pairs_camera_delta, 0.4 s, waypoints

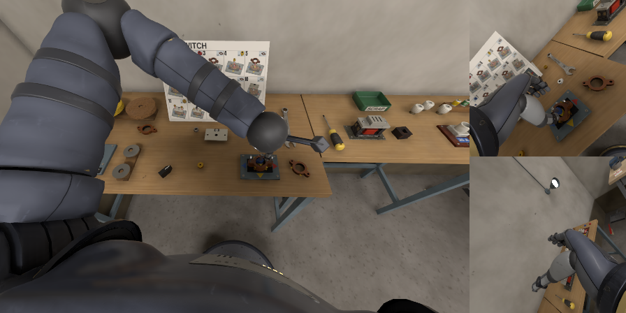R 504 -63 123, -20 -79 58, 98 -17 11, 96, tips 15 -12 123, 21 106 124, 4 106 125, -13 107 122, -28 104 102. L 107 -26 514, 3 52 86, -28 83 -49, 55, tips 15 -13 125, 21 -82 125, 4 -82 126, -13 -82 122, -27 -84 110. Head 14 56. Camera 1394, 0 -56 -83

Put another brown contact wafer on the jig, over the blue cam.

R: position x=+1 y=+0 z=+1 rotation rx=+0.0 ry=+0.0 rz=+0.0 | L: position x=+93 y=+6 z=+1 rotation rx=+7.2 ry=+15.8 rz=+12.3 grip=+12 thumb thumb_x=+0 thumb_y=+7 thumb_z=+0 index index_x=+0 index_y=-6 index_z=+0 middle middle_x=+0 middle_y=-6 middle_z=+0 ring ring_x=+0 ring_y=-6 ring_z=+0 little little_x=+0 little_y=-6 little_z=-1 | head pan=-0.1 tilt=+0.0
